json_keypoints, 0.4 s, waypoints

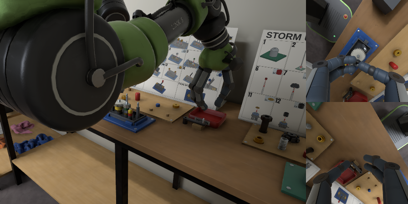R 452 -254 110, 0 0 -100, -82 58 0, 31, tips 0 -25 145, 12 23 146, -12 23 146. L 402 19 90, 0 0 -100, 85 52 0, 4, tips 0 11 129, 12 -10 131, -12 -10 130. Base. Camera -50 -405 302, 78 51 -37, 56 -83 5
{"right": {"points": [452.0, -253.5, 229.7, 472.8, -268.3, 109.7, 431.0, -238.8, 109.7], "thumb": [0.0, -24.8, 145.3], "index": [11.5, 23.5, 146.3], "middle": [-11.5, 23.4, 146.3]}, "left": {"points": [401.9, 18.6, 209.6, 411.9, 24.9, 89.6, 391.3, 12.3, 89.7], "thumb": [0.0, 11.3, 128.6], "index": [11.5, -10.0, 130.7], "middle": [-11.5, -10.1, 130.5]}, "base": [0.0, 0.0, 0.000]}

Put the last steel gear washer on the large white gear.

{"right": {"points": [452.0, -253.3, 229.7, 472.8, -268.1, 109.7, 431.0, -238.6, 109.7], "thumb": [0.0, -25.0, 145.3], "index": [11.5, 23.4, 146.3], "middle": [-11.5, 23.4, 146.2]}, "left": {"points": [403.2, 16.4, 189.0, 414.0, 26.1, 69.4, 395.0, 14.5, 68.8], "thumb": [0.0, 10.4, 128.1], "index": [11.5, -9.2, 129.9], "middle": [-11.5, -9.1, 129.8]}, "base": [-0.2, 0.0, 0.000]}
